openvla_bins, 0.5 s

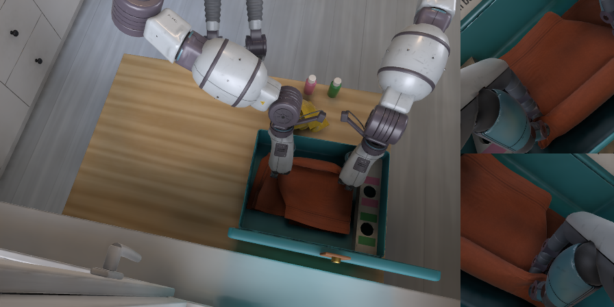R 163 25 1135, 10 13 99, -19 97 -11, 3, tips 19 46 152, 30 69 154, 5 70 154. L 359 59 1115, 14 14 98, 35 -93 8, 0, tips 28 -53 152, 26 -74 156, 6 -61 151. Camera 1873, -4 -37 -93

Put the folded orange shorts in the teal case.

128 128 128 128 128 128 80 125 86 140 129 160 136 128 152 133 128 128 128 128 128 128 76 124 173 141 129 93 136 127 105 132
